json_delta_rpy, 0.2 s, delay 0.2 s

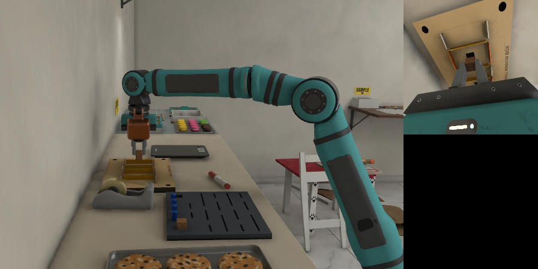R 609 -583 69, 0 0 -100, -95 31 0, 21. Base. Camera 999 682 404, -43 -88 -20, -90 43 3

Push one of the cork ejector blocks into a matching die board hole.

{"arm": {"position": {"x": 0.3, "y": 0.4, "z": -0.2}, "grip": 0.00}}
